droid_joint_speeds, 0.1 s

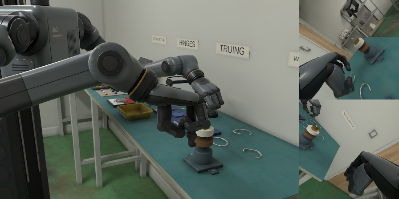R joints -3 63 7 118 59 -53 -7, 576 -407 198, 34 -11 -93, 86 44 26, 0, tips 23 44 81, 24 48 124, 6 44 75, -13 40 67. L joints 32 31 -36 102 46 -50 -18, 636 20 111, 36 -13 -92, -43 86 -29, 7, tips 17 -30 108, 25 -62 109, 6 -44 75, -13 -40 66. Torso joints 652. Camera 582 -932 433, -16 95 -27, 99 17 -1

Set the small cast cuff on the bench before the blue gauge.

[0.04, 0.00, -0.03, -0.06, 0.02, 0.01, -0.03, 1.00, 0.000, 0.000, 0.000, 0.000, 0.000, 0.000, 0.000, 0.000, 0.000, 0.000, 0.000, 0.000, 0.64, -0.21, -0.13, -0.86, 0.58, -0.39, -0.08, 0.93, 0.000, 0.000, 0.000, 0.000, 0.000, 0.000, 0.000, 0.000, 0.000, 0.000, 0.000, 0.000, 0.000]
